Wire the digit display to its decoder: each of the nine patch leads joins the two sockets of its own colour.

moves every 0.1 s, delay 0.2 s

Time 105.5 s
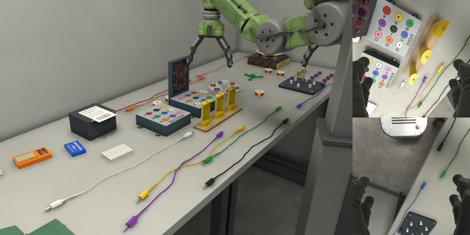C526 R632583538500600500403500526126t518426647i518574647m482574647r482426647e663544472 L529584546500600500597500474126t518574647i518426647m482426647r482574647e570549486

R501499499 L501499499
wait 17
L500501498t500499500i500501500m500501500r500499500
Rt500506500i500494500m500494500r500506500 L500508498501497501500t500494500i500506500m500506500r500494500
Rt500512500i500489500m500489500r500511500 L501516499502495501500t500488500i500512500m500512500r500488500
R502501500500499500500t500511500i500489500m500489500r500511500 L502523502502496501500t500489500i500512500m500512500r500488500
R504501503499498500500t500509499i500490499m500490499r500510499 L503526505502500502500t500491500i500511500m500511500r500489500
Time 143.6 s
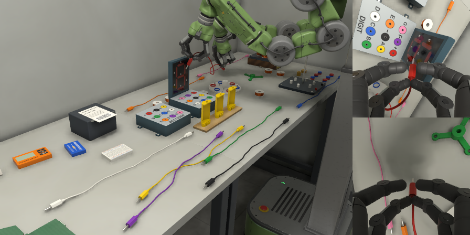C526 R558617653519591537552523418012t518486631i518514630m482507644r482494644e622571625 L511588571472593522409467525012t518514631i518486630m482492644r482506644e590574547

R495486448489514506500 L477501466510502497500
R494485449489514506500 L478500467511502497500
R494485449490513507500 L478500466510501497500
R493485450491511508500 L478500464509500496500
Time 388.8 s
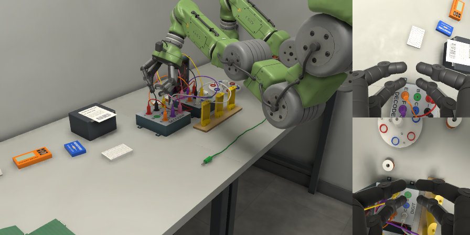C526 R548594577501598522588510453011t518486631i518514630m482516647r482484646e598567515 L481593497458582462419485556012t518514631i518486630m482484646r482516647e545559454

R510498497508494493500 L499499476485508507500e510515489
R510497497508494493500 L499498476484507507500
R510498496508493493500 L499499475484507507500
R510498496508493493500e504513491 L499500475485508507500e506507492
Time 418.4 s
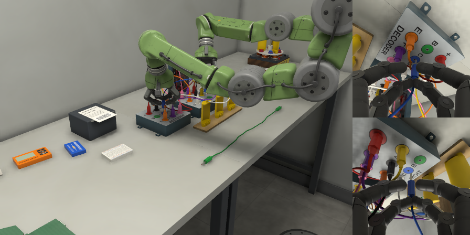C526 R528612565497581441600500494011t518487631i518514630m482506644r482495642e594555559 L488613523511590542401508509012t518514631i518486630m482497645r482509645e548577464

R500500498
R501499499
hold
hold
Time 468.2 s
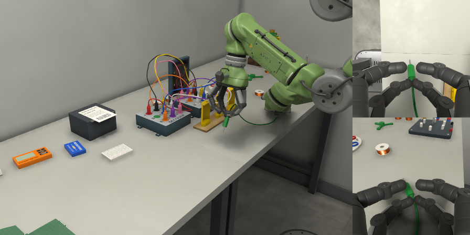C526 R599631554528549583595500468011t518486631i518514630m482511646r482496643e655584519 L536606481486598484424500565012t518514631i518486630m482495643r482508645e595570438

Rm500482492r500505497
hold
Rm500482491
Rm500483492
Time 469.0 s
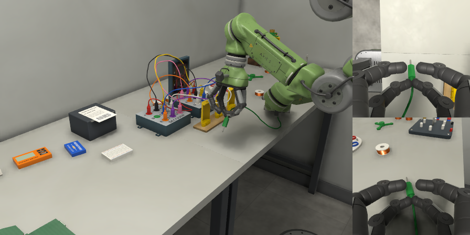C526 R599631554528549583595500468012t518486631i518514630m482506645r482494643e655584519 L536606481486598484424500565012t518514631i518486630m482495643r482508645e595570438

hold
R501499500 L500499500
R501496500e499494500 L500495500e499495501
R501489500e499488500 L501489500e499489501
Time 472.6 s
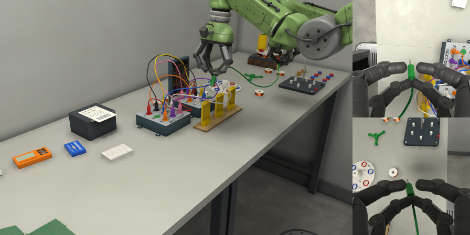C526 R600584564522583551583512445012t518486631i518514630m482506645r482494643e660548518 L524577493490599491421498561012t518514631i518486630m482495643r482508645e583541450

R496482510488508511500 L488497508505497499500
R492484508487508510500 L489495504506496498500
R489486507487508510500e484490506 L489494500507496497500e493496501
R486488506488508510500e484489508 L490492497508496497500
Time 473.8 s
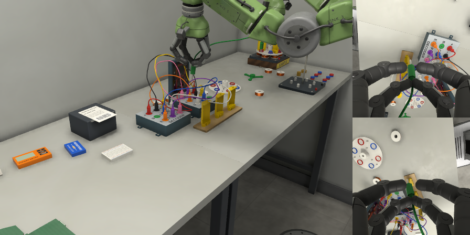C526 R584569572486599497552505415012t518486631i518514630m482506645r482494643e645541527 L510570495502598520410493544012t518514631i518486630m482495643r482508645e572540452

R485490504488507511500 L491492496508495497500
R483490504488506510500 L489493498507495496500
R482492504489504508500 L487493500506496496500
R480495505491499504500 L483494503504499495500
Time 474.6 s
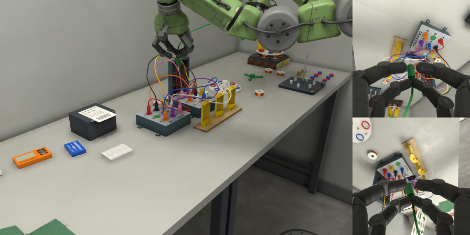C526 R567562576467589467547486413012t518486631i518514630m482506645r482494643e635539541 L497564497514592537406500535012t518514631i518486630m482495643r482508645e559537453

R474507502499483497500 L474501513498507495500
R474509499500483499500 L478506516501508498500
R474513496501483501500 L483511518503510501500
R474517494502483503500e475489506 L487516519505512505500
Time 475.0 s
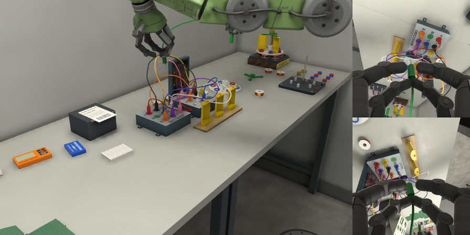C526 R555565577481588457566479428012t518486631i518514630m482506645r482494643e622529551 L485565503527591531411511544012t518514631i518486630m482495643r482508645e542526459

R473520492503483505500 L490520521507513508500
R472521490504483506500 L491523523509513508500
R474520491504484506500 L492522522508513508500
R485513494503490504500 L495513514505508506500
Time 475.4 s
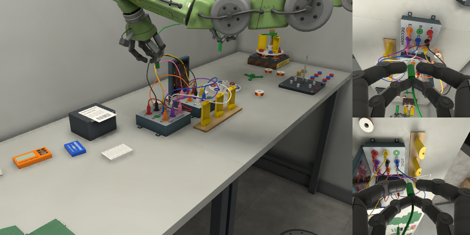C526 R542573574490589455584484448012t518486631i518514630m482506645r482494643e611525554 L479573512528590534420502560012t518514631i518486630m482495643r482508645e534529464

L500504505
R502500499
hold
R502499500500500501500 Le499481501
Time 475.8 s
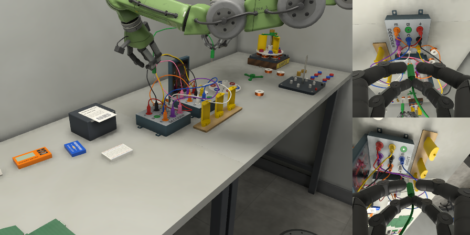C526 R536578572492590457590488458012t518486631i518514630m482506645r482494643e605525554 L477578517526589536427494568012t518514631i518486630m482495643r482508645e533532466

L501500500
hold
hold
R502499500
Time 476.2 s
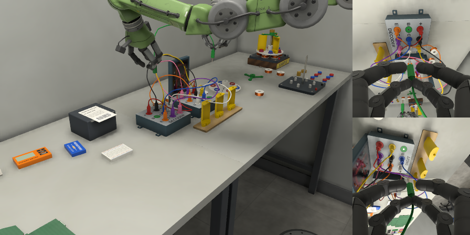C526 R536578573491590457590489458012t518486631i518514630m482506645r482494643e605526554 L477578517526589537427493568012t518514631i518486630m482495643r482508645e533533466

hold
hold
hold
hold
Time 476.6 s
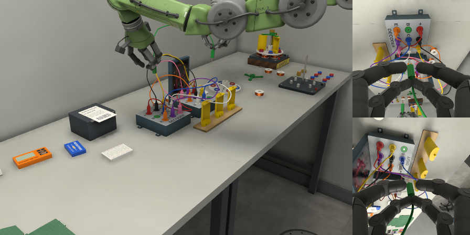C526 R536578573491590457590489458012t518486631i518514630m482506645r482494643e605526554 L477578517526589537427493568012t518514631i518486630m482495643r482508645e533533466

hold
hold
R502503499e498503501 L502503500e498502501
R502509499e498509501 L502509500e498509501
R502516500e498516501 L502515499e498516501
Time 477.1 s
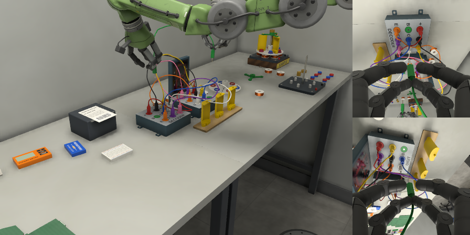C526 R536578573491590457590489458012t518486631i518514630m482506645r482494643e605526554 L477578517526589537427493568012t518514631i518486630m482495643r482508645e533533466

R501521500e498520502 L501520500e498520501
R501525500e498523501 L501526500e498523501
R501525500e498523501 L502525500e498523501
R502522500e499522501 L502522500e499522500
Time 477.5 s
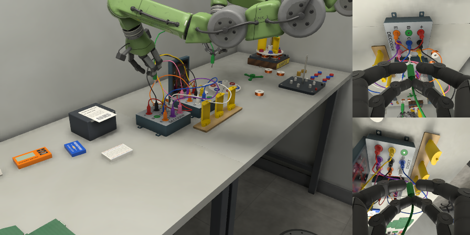C526 R536587573491590457590489458012t518486631i518514630m482506645r482494643e605535554 L477586517526590537427493568012t518514631i518486630m482495643r482508645e533542466

R502520499e499521501 L502519499e498520501
R502521499e498521501 L502520499e498520501
R502520499e498520501 L502520500e498520501
R501519500e498520502 L501520500e498520501
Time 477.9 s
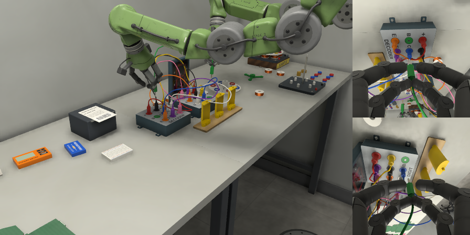C526 R536597572491590457590489458012t518486631i518514630m482506645r482494643e605545554 L477597517526589537427493568012t518514631i518486630m482495643r482508645e533552466

R501520500e498521502 L501520500e498520501
R502521500e498521501 L501520499e498521501
R502519500e499520501 L502519500e498520501
R502514500e498517501 L502514500e498518501
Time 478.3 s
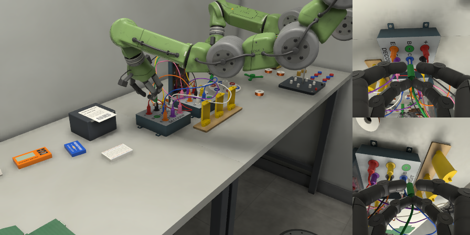C526 R536606573491590457590489458012t518486631i518514630m482506645r482494643e605554554 L477606517526589537427493568012t518514631i518486630m482495643r482508645e533561466

R501508500e498511501 L502507500e498511501
hold
hold
hold
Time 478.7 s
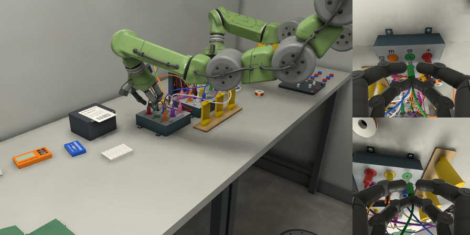C526 R536612573491590457590489458012t518486631i518514630m482506645r482494643e605559554 L477612517526589537427493568012t518514631i518486630m482495643r482508645e533566466

R502500499 L501500499
hold
L502502500501500500500
L503506501504501502500
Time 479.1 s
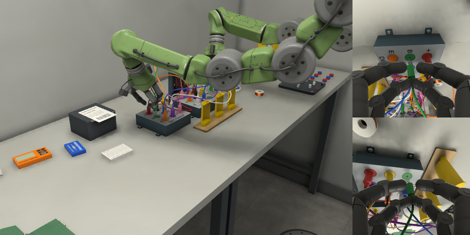C526 R536612572491590457590489458012t518486631i518514630m482506645r482494643e605559554 L477612517526589537427493568012t518514631i518486630m482495643r482508645e533566466

L504507501505501502500
hold
hold
hold
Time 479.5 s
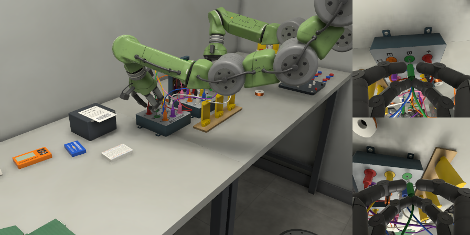C526 R536612572491590457590489458012t518486631i518514630m482506645r482494643e605559554 L478614517525588541427489568012t518514631i518486630m482495643r482508645e534569465

hold
hold
L502499500
hold
hold
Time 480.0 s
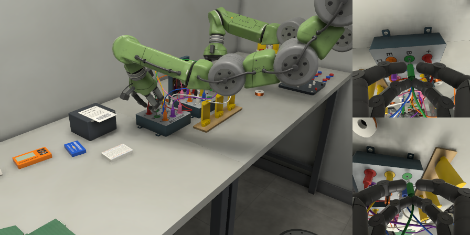C526 R536612572491590457590489458012t518486631i518514630m482506645r482494643e605559554 L478614517525588541427489568012t518514631i518486630m482495643r482508645e534569465

R501502500 L502499500500499501500
R500505500501500501500 L502499500499499502500
R499505498
R500504497500500500500 L502499501
R500503497 L503501502
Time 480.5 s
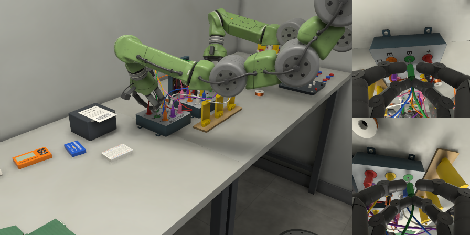C526 R536614572490590457590490458012t518486631i518514630m482506645r482494643e605561554 L478614518523589540427488567012t518514631i518486630m482495643r482508645e535570465

R500502496 L503503502
R501502497 L502503501
R501502499 L502502500
hold
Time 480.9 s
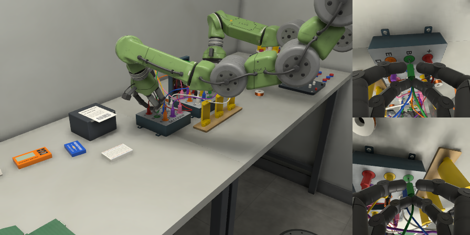C526 R535615571491590457590490458012t518486631i518514630m482506645r482494643e605561553 L479615518523589540427488567012t518514631i518486630m482495643r482508645e536571465

R502500500
R502500500
hold
hold
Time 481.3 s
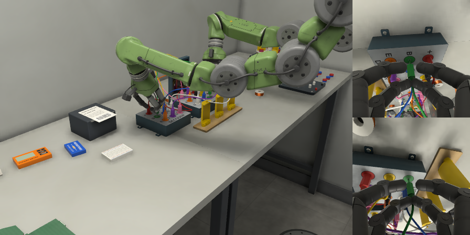C526 R535616571491590457590490458012t518486631i518514630m482506645r482494643e605562553 L479616518523589540427488567012t518514631i518486630m482495643r482508645e536571465

hold
R502499500
hold
R502499500
hold
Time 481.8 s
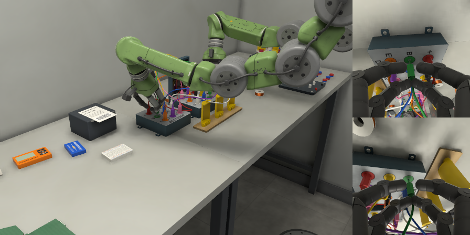C526 R535615571491590457590490458012t518486631i518514630m482506645r482494643e605562553 L479616518523589540427488567012t518514631i518486630m482495643r482508645e536571465

hold
R500502500 L501503499
R499505500 L501506499
R500504499 Lr500487493
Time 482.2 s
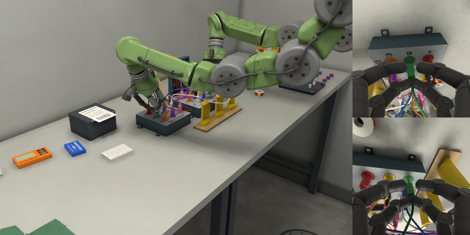C526 R535616571491590457590490458012t518486631i518514630m482506645r482494643e605562553 L479616518523589540427488567012t518514631i518486630m482495643r482508645e536571465

R501503499m500485492 Lr500487494
Lr500486493
Lr500485493
R502503500 L501501500r500484492
